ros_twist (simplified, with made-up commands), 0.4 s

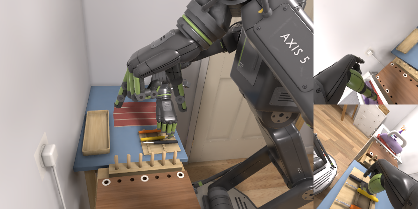R 347 31 60, 0 -1 -100, -23 97 -1, 9, tips 15 29 124, 15 63 126, 6 44 74, -10 40 66, -21 39 60. L 424 355 377, 0 0 -100, -100 0 0, 72, tips 15 12 123, 15 -106 124, 6 -43 75, -10 -40 66, -22 -39 60. Base. Camera 423 676 565, -3 -86 -50, -100 -1 7

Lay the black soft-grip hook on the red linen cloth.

right_twist: {linear: {x: 0.000, y: 0.003, z: -0.037}, angular: {x: 0.00, y: 0.00, z: 0.02}}
right_gripper: {position: 0.009}
right_thumb: {thumb_x: 0.000, thumb_y: 0.000, thumb_z: 0.000}
right_index: {index_x: 0.000, index_y: 0.000, index_z: 0.000}
right_middle: {middle_x: 0.000, middle_y: 0.000, middle_z: 0.000}
right_ring: {ring_x: 0.000, ring_y: 0.000, ring_z: 0.000}
right_little: {little_x: 0.000, little_y: 0.000, little_z: 0.000}
left_twist: {linear: {x: 0.000, y: 0.000, z: 0.000}, angular: {x: 0.00, y: 0.00, z: 0.00}}
left_gripper: {position: 0.071}
left_thumb: {thumb_x: 0.000, thumb_y: 0.000, thumb_z: 0.000}
left_index: {index_x: 0.000, index_y: 0.000, index_z: 0.000}
left_middle: {middle_x: 0.000, middle_y: 0.000, middle_z: 0.000}
left_ring: {ring_x: 0.000, ring_y: 0.000, ring_z: 0.000}
left_little: {little_x: 0.000, little_y: 0.000, little_z: 0.000}
cmd_vel: {linear: {x: 0.000, y: 0.000}, angular: {z: 0.000}}
